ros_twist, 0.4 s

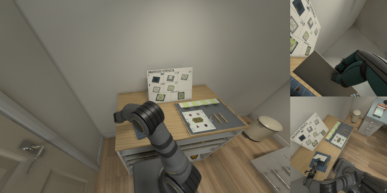R 435 37 117, 14 -68 -72, 11 -71 70, 0, tips 13 35 103, 18 44 105, 3 46 105. Base. Camera 22 145 659, 73 -13 -68, -17 -99 0

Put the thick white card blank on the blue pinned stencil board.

twist: {linear: {x: 0.001, y: 0.055, z: -0.031}, angular: {x: 0.01, y: -0.01, z: 0.04}}
gripper: {position: 0.000}
thumb: {thumb_x: 0.000, thumb_y: 0.000, thumb_z: 0.000}
index: {index_x: 0.000, index_y: 0.000, index_z: 0.000}
middle: {middle_x: 0.000, middle_y: 0.000, middle_z: 0.000}
cmd_vel: {linear: {x: 0.000, y: 0.000}, angular: {z: 0.000}}
